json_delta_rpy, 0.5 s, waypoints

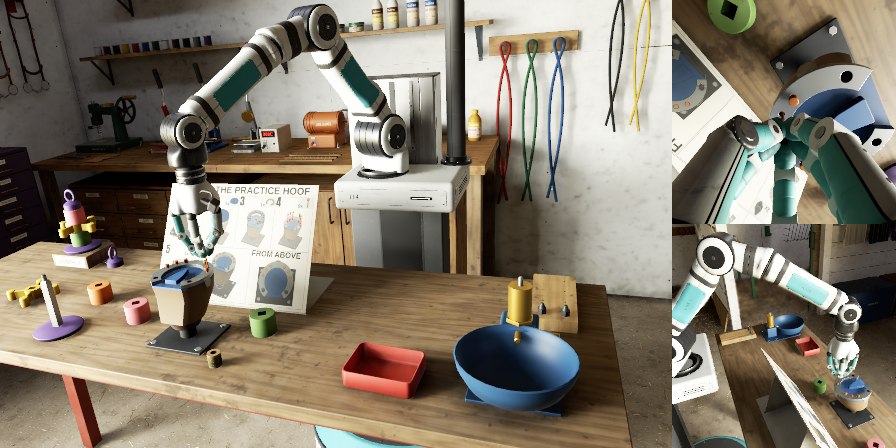R 587 -243 191, 0 0 -100, 5 -100 0, 4, tips 0 -9 147, 9 -2 148, 5 9 148, -6 10 148, -11 -2 147. Base. Camera 1463 436 596, -87 -37 -33, -36 93 -9

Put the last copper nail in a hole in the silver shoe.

{"arm": {"position": {"x": -1.9, "y": -0.1, "z": -12.2}, "rotation": {"roll": 0.1, "pitch": 0.1, "yaw": 0.0}, "grip": 0.00, "thumb": {"thumb_x": 0.0, "thumb_y": 8.7, "thumb_z": -4.9}, "index": {"index_x": -7.1, "index_y": 2.9, "index_z": -4.0}, "middle": {"middle_x": -8.0, "middle_y": -10.9, "middle_z": -7.9}, "ring": {"ring_x": 7.1, "ring_y": -9.1, "ring_z": -6.1}, "little": {"little_x": 5.9, "little_y": 2.2, "little_z": -4.0}}, "base": {"forward": -0.1, "left": 0.2, "turn_left": 0.0}}
